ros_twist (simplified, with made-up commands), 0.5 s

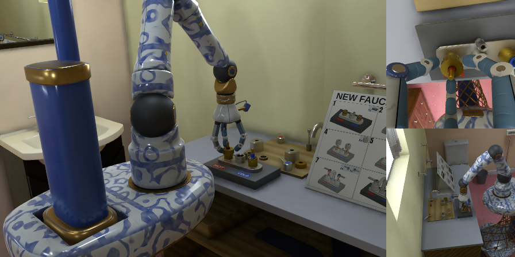R 409 84 85, 0 1 -100, -59 -81 -1, 41, tips 0 -28 146, 27 14 146, -24 15 147. Base. Camera -497 -747 539, 64 70 -30, 72 -69 -7

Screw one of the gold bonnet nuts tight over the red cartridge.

twist: {linear: {x: 0.000, y: 0.001, z: 0.000}, angular: {x: 0.00, y: 0.00, z: 2.13}}
gripper: {position: 0.045}
thumb: {thumb_x: 0.000, thumb_y: -0.001, thumb_z: 0.002}
index: {index_x: -0.001, index_y: 0.002, index_z: 0.000}
middle: {middle_x: -0.002, middle_y: -0.001, middle_z: 0.000}
cmd_vel: {linear: {x: 0.000, y: 0.000}, angular: {z: 0.000}}
